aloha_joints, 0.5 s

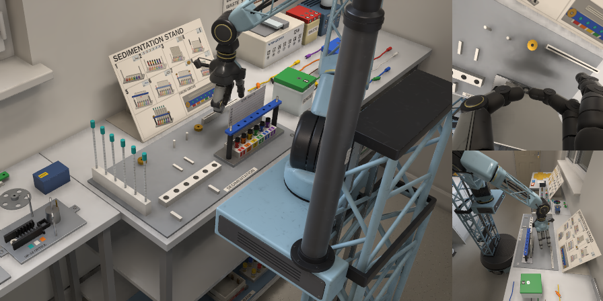R joints 69 50 55 114 -57 48 88, 584 -279 914, 0 0 -100, 36 -93 0, 7, tips 0 -18 158, 30 101 174, 0 12 160, -30 101 174. Torso joints 542. Camera -419 969 1952, 49 -63 -60, -76 -65 6
[1.211, 0.876, 0.953, 1.998, -1.003, 0.832, 1.534, 0.05, 0.000, -0.018, 0.158, 0.030, 0.101, 0.174, 0.000, 0.012, 0.160, -0.030, 0.101, 0.174, 0.542]

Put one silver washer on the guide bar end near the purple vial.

[1.395, 0.878, 1.109, 1.939, -0.965, 0.984, 1.004, 0.00, 0.000, -0.015, 0.157, 0.030, 0.100, 0.174, 0.000, 0.006, 0.157, -0.030, 0.100, 0.174, 0.542]
